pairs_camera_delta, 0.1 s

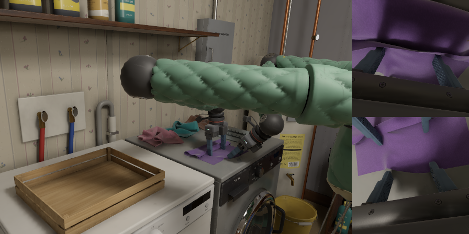R 252 155 1109, -51 62 60, 68 -13 72, 70. L 182 145 1165, 5 98 21, 69 -19 70, 89. Base. Camera 449, 4 -97 -26

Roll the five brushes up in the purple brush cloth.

R: position x=+5 y=+0 z=-4 | L: position x=+5 y=+2 z=-5 rotation rx=-2.6 ry=+0.7 rz=-3.1 | base forward=+0 left=+0 turn_left=+0.0
